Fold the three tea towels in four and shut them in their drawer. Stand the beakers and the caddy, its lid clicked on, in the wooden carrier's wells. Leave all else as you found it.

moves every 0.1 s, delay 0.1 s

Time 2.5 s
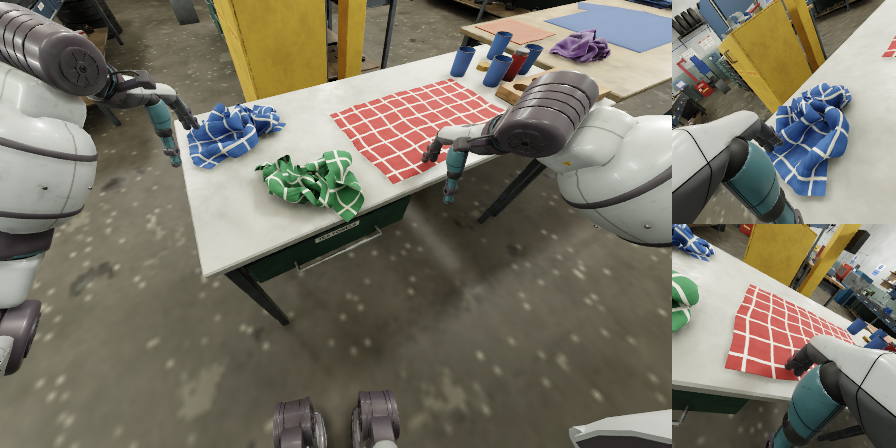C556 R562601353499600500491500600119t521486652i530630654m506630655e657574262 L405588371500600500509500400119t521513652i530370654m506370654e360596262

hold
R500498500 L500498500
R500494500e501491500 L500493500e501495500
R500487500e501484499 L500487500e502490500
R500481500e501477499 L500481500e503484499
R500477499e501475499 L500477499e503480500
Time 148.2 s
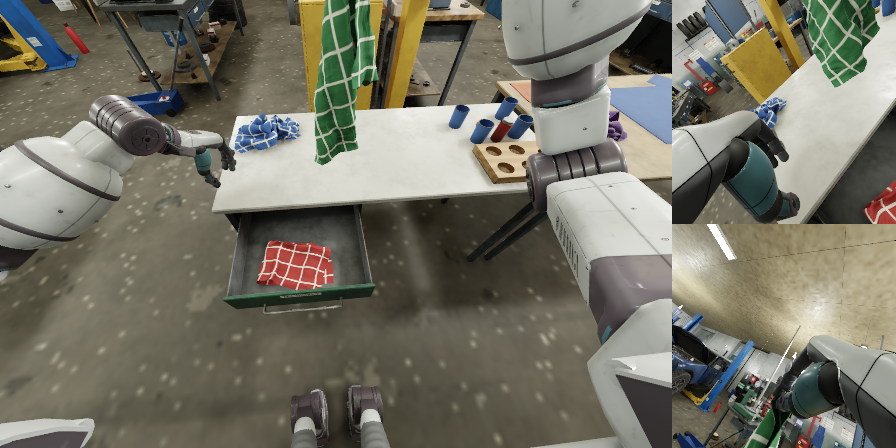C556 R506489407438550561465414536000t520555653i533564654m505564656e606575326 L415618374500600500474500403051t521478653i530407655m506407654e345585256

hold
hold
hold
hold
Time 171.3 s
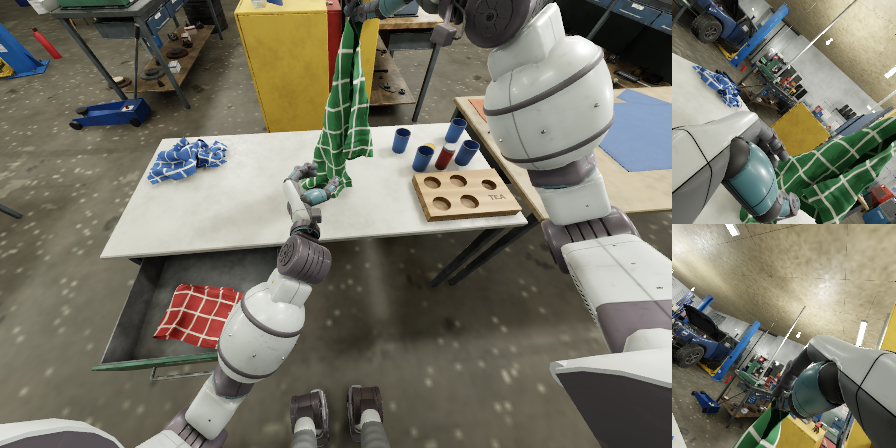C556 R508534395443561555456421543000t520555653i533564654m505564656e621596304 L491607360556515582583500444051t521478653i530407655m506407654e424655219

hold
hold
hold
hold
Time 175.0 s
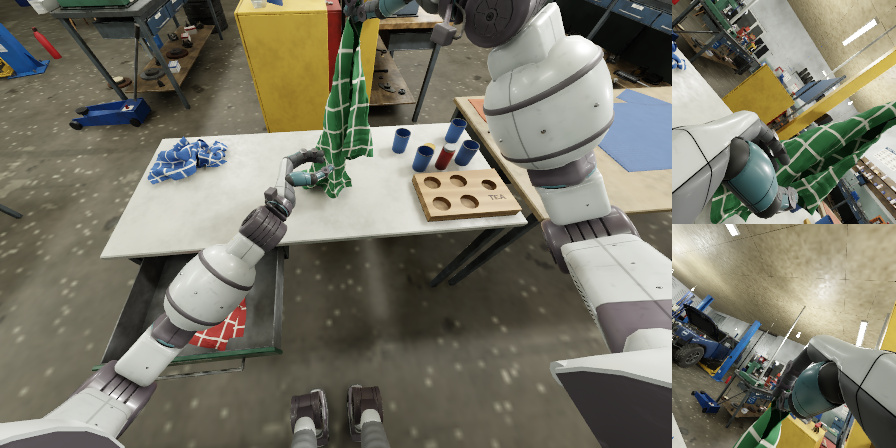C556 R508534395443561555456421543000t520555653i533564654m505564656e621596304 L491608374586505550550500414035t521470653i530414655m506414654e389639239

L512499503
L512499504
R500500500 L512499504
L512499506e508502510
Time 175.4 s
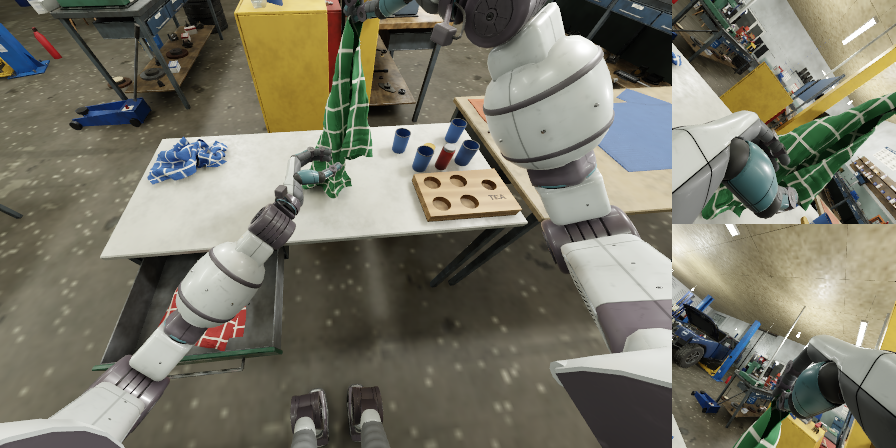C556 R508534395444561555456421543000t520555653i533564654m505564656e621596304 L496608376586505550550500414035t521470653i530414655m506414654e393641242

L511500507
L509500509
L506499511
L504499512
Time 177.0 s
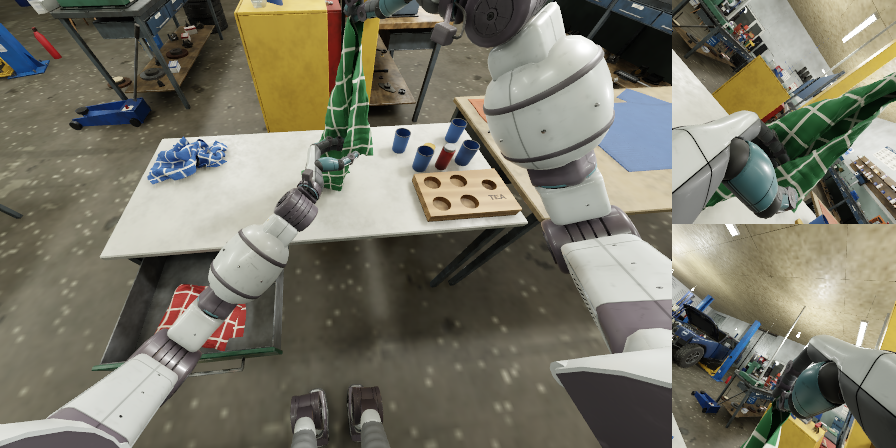C556 R508533395443561555456421543000t520555653i533564654m505564656e621596304 L508608387586505550550500414035t521470653i530414655m506414654e405643254

hold
hold
hold
hold
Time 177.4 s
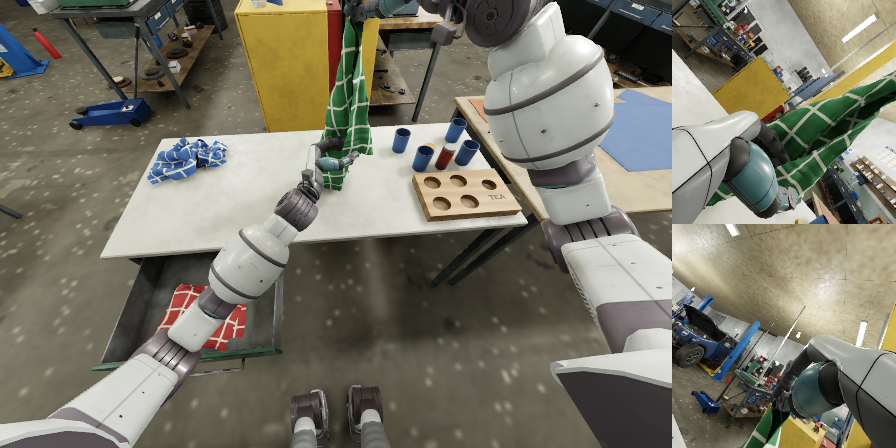C556 R508533395443561555456421543000t520555653i533564654m505564656e621596304 L508608387586505550550500414035t521470653i530414655m506414654e405643254

hold
hold
hold
hold
hold
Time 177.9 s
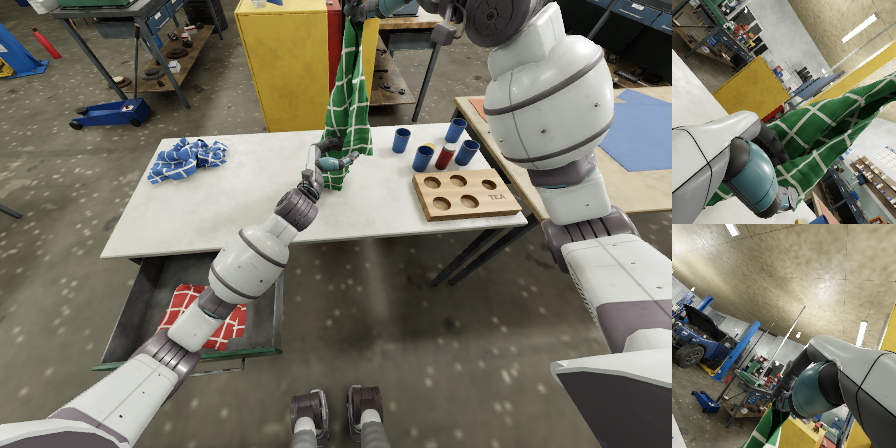C556 R508534395443561555456421543000t520555653i533564654m505564656e621596304 L508608387586505550550500414035t521470653i530414655m506414654e405643254

Lt500499500
L501500501t500496500i500504500m500504500
Lt500495500i500505500m500505500
Lt500495500i500505500m500505500
Lt500495500i500505500m500505500
Lt500496500i500505500m500505500
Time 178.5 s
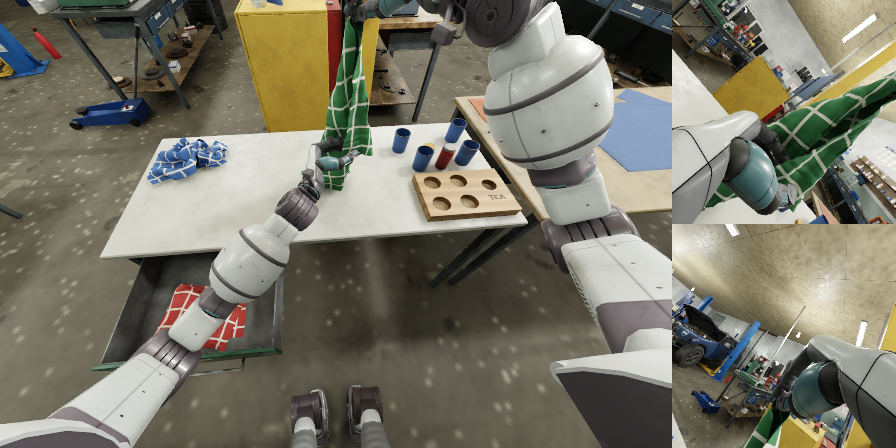C556 R508534395443561555456421543000t520555653i533564654m505564656e621596304 L508608388586505550550500414025t522465653i530419655m506419654e405643255

Lt500496500i500505500m500505500
Lt500496500i500505500m500505500
Lt500495500i500505500m500505500
Lt500495500i500505500m500505500
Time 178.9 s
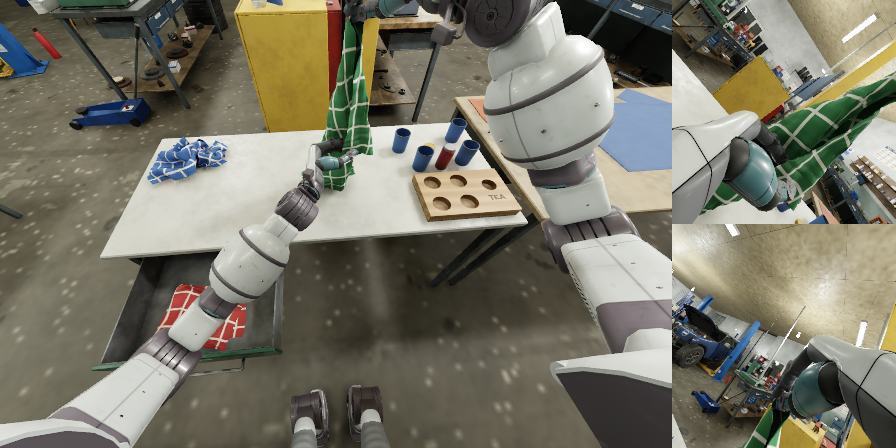C556 R508533395443561555456421543000t520555653i533564654m505564656e621596304 L508608388586505550550500414014t522460653i530425655m506425655e405643255

Lt500495500i500505500m500505500
Lt500495500i500505500m500505500
Lt500495500i500506500m500505500
Lt499495500i500506500m500505500
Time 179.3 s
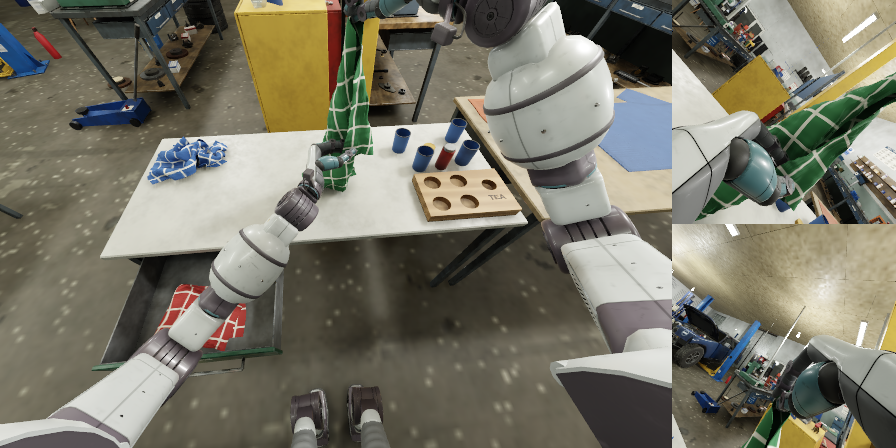C556 R508533395443561555456421543000t520555653i533564654m505564656e621596304 L508608388586505550550500414002t522454653i530431655m506431655e405643255

Lt499495500i500506500m500505500
Lt500494500i500506499m500505500
Lt500492499m500505499
Lt501488496i500509497m500504498
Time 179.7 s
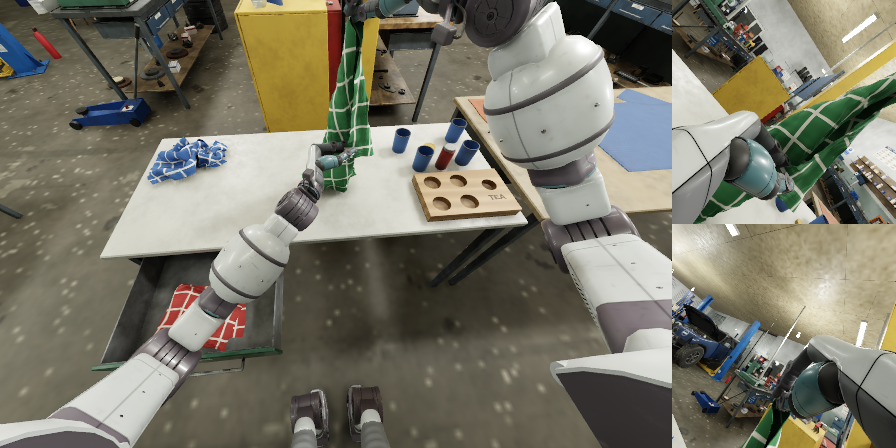C556 R508534395443561555456421543000t520555653i533564654m505564656e621596304 L508608388586505550550500414000t521453655i530435656m506436656e405643255

Lt502477492i499517494m501508496
Lt503467486i498523490m501511494
Lt503466485i498524489m501511494
hold
hold
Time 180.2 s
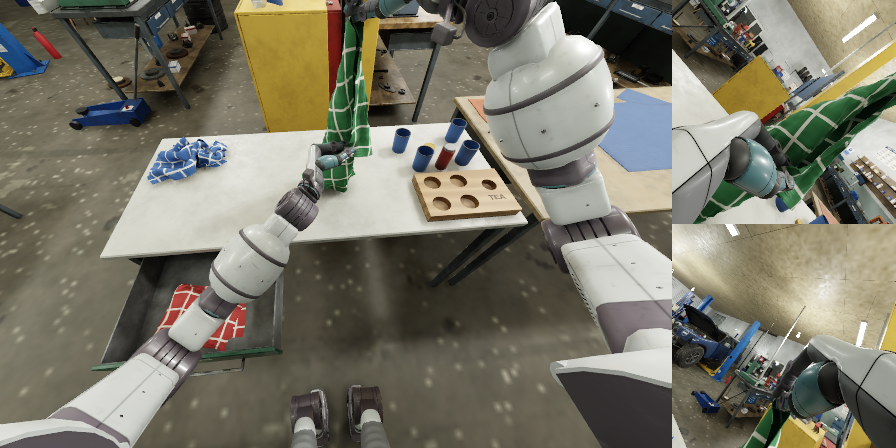C556 R508534395443561555456421543000t520555653i533564654m505564656e621596304 L508608388586505550550500414000t522451654i530435656m506438654e405643255

hold
hold
hold
hold
R501499502500501500500 L495498500500500503500
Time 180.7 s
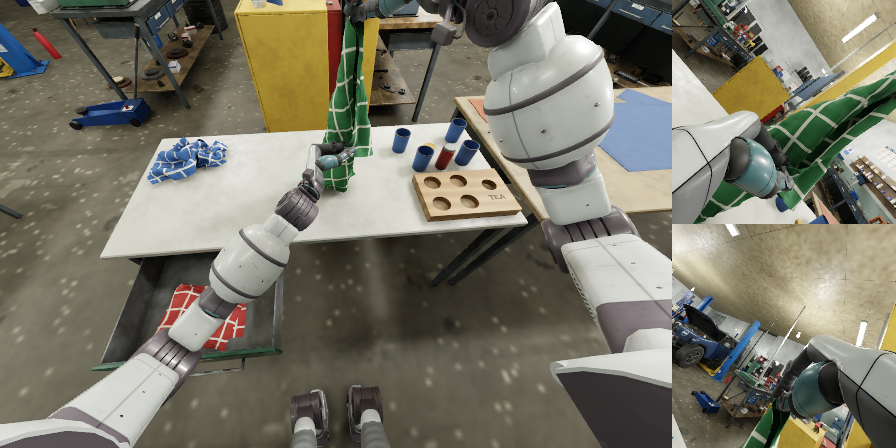C556 R508534395443561555456421543000t520555653i533564654m505564656e621596304 L508608388586505550550500414000t522451654i529435656m506438654e405643255

R502499504500503500500 L488495499501500506500
R503497507499504500500 L481490498501501510500
R503497509499505500500 L477487496501501512500
R504495510500506500500 L475483495502501513500e455469513
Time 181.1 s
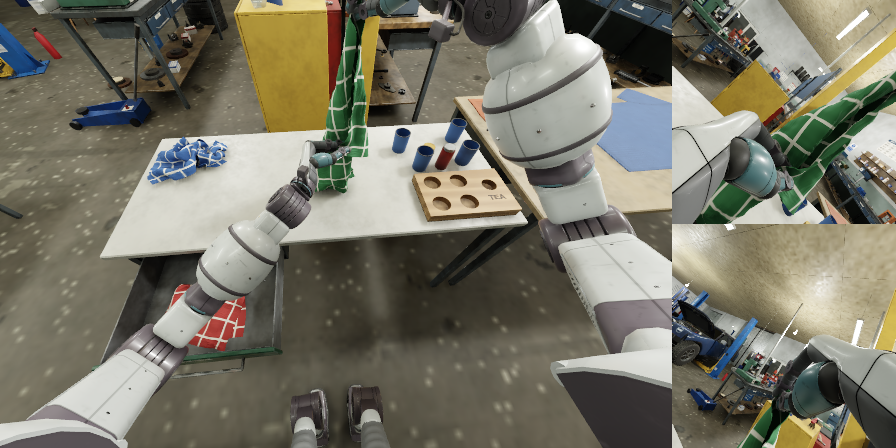C556 R510533397446562557458422545000t520555653i533565654m505564656e620596305 L503606387586513550550506413000t522451654i529435656m506438654e399639256

R504497509500506500500 L476484495502501514500
R505495509500506500500 L478481495502501514500
R506495509500505500500 L481480494502501514500
R507495510500505499500 L484479494502502514500
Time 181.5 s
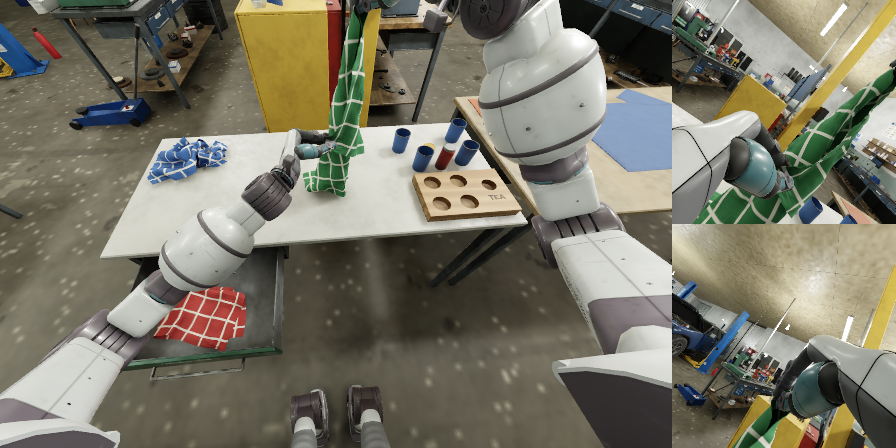C556 R512531401450562561462422549000t521555653i533565654m505564656e617597307 L494599385582527550547518414000t522451654i529435656m506438654e382627261

R507494509500506499500 L487478495501502514500e470464516
R506494509500506500500 L491477495501501514500e475465518
R506494509500506500500 L494476494502501514500e480468518
R508493510500506500500 L497473493502501514500e484469519
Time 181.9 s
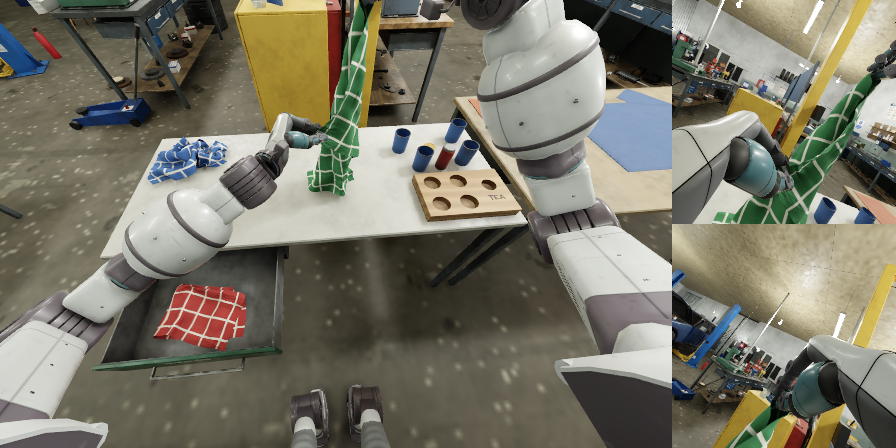C556 R514529405455562564465422552000t521555653i533565654m505563656e615596309 L488591383576542550541528414000t522451654i529435656m506438654e370614267

R510490510500506500500 L499469491502501513500e486468520
R510489510500505500500 L501466489501501513500
R510490510500505499500 L501466488501501513500
R510489509500505499500 L502465487501501512500
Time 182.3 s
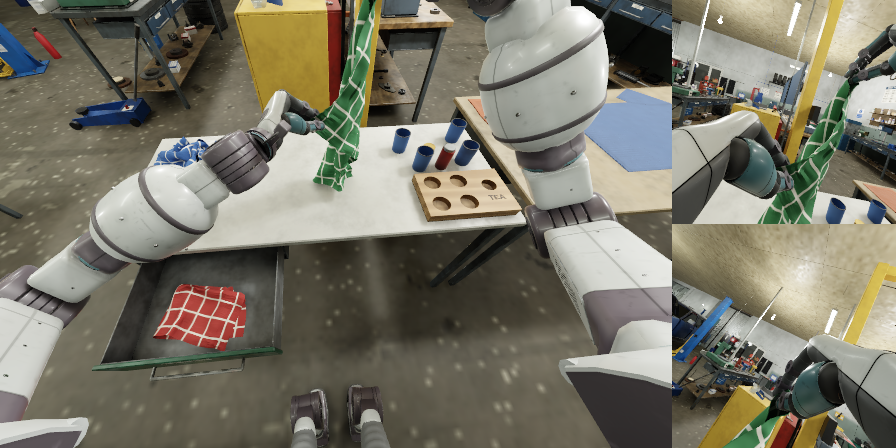C556 R518526409460563567469422555000t521555653i533565654m505563656e614594312 L487579379567554551534538414000t522450654i529435656m506438654e365602275

R510489509500505500500 L502465486501501511500e494470520
R509490508500505500500 L502465486501501511500e495468521
R509489508500505500500 L502464487502501511500e497468521
R509490508500505500500 L502466487501501511500
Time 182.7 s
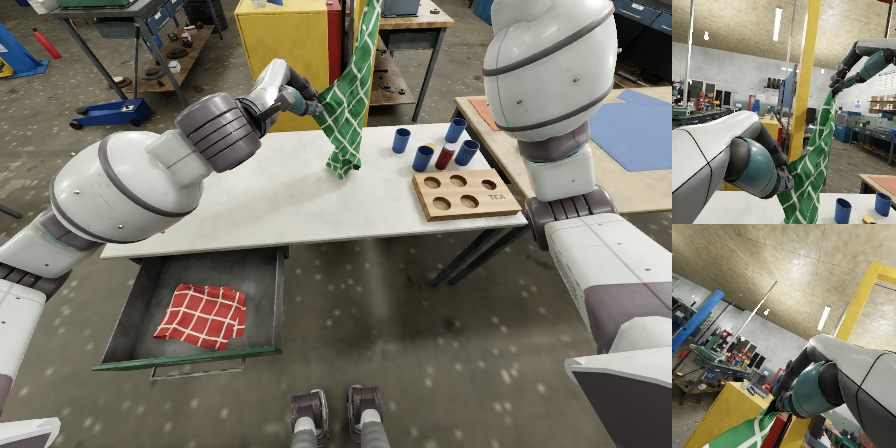C556 R522521413465563569472422557000t521555653i533565654m505563656e613591314 L488566373559563551527545415000t522450654i529435656m506438654e363590283

R509491508500505500500 L502465488501501511500
R509492507500504500500 L502464488501501511500
R509492507500504500500 L503464489501501512500e504465523
R509493508500505500500 L504465490501501512500e505462523
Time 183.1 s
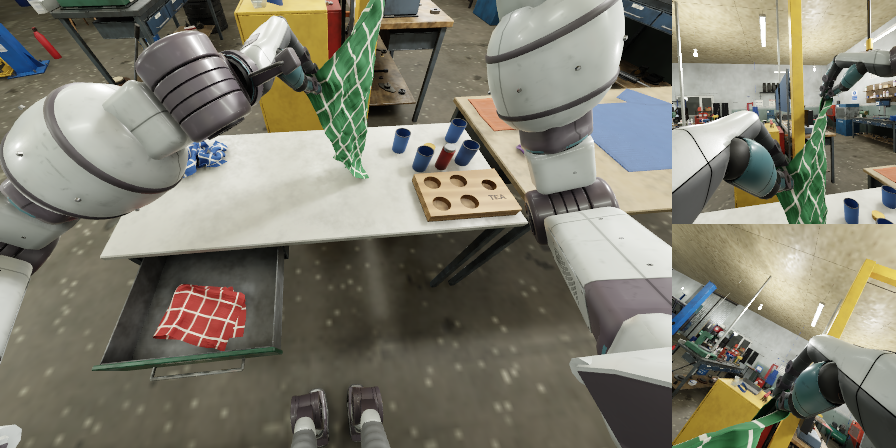C556 R526518416470563571476423558000t521555653i533565654m505563656e612589316 L488552368549570552519550415000t522450654i529435656m506438654e364578292

R508495508500506500500 L505465491502501513500
R508496508500506499500 L506465492502501513500
R508495508500506499500 L508465493501501514500
R508495508500506500500 L511465493501501514500e517458525
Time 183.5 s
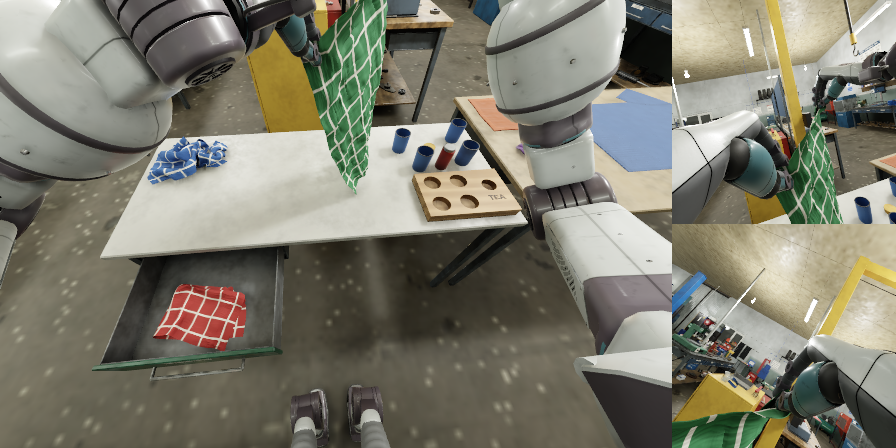C556 R530516419475564573480423561000t521555653i533565654m505563656e610587318 L490538365536576554508555417000t522450654i529435656m506438654e367563301

R508496508500506500500 L513466493502501514500e519457524
R508497507500505500500 L514466494502501514500e521457523
R507498507500505499500 L515467495501501513500e523459521
R506498507500505499500 L515469496501501512500e522461518
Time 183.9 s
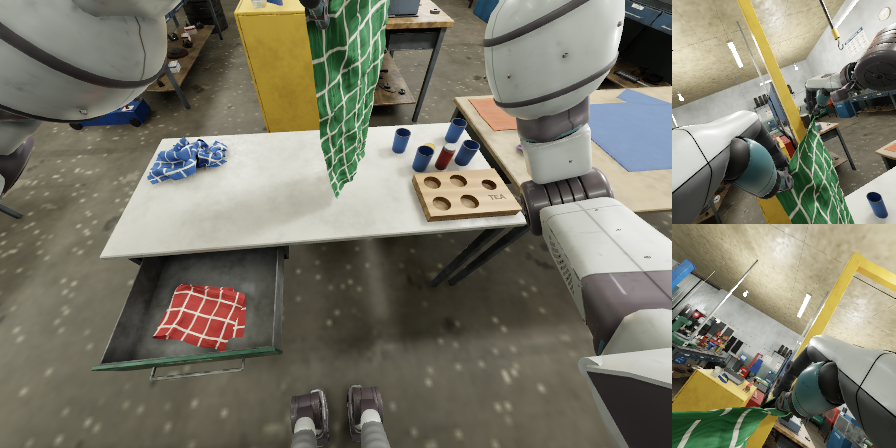C556 R533514422480564574485423562000t521555653i533565654m505563656e608586320 L494524363521581555496557418000t522450654i529434656m506438654e375547311

R505498507500505500500 L513473496501501511500
R504501506500504500500 L509481497501501508500
R503499505 L506485497501501505500
L503492498
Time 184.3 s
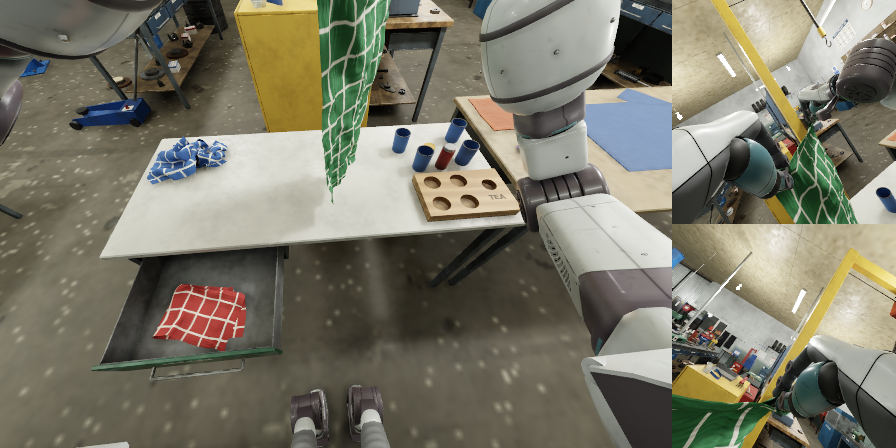C556 R534513424485565575488424564000t521555653i533565654m505563656e606585321 L499514362510582556488557419000t522450654i529434656m506438654e383533317

R502501503501501499500 Lt503468486
L499499499500500500500
hold
hold
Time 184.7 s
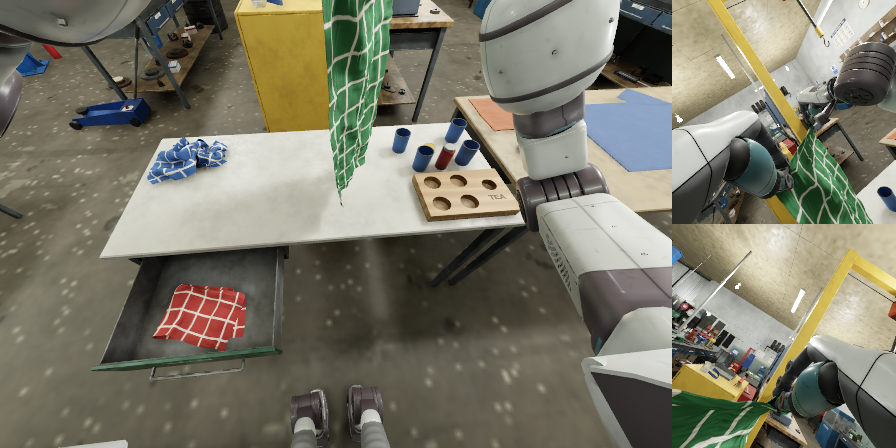C556 R535513424486564575489423563000t521555653i533565654m505563656e607585321 L499513362509582556487557419000t522449654i529434656m506438654e385530318

hold
hold
hold
hold
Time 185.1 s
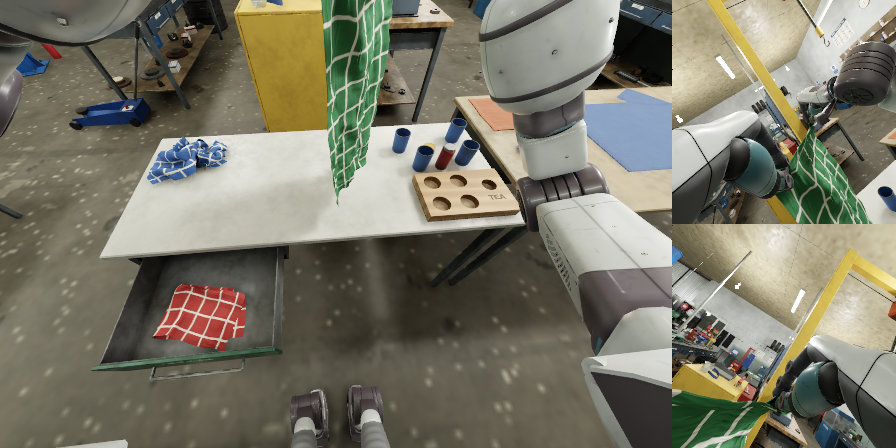C556 R535513424486564575489423563000t521555653i533565654m505563656e607585321 L499513362509582556487557419000t522449654i529434656m506438654e385530318

hold
hold
hold
hold
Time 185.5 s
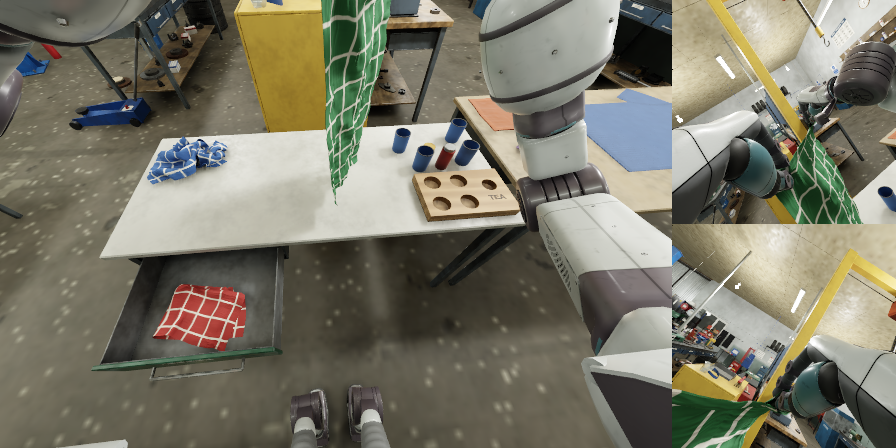C556 R535513424486564575489423563000t521555653i533565654m505563656e607585321 L499513362509582556487557419000t522449654i529434656m506438654e385530318

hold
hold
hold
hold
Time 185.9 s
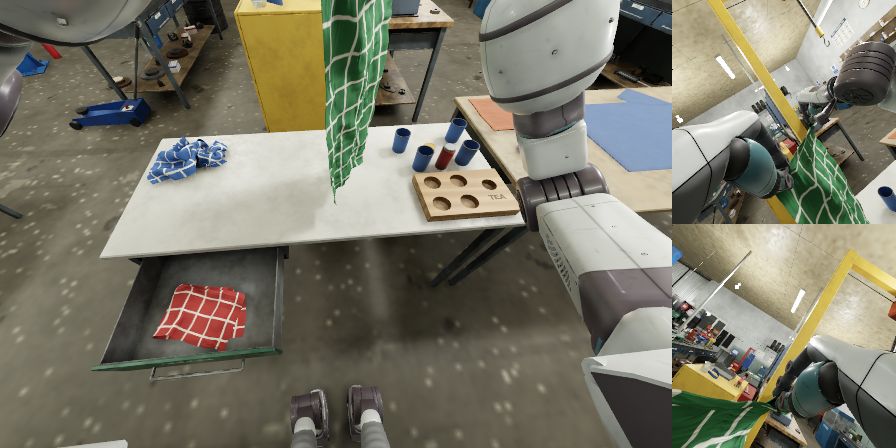C556 R535513424486564575489423563000t521555653i533565654m505563656e607585321 L499513362509582556487557419000t522449654i529434656m506438654e385530318

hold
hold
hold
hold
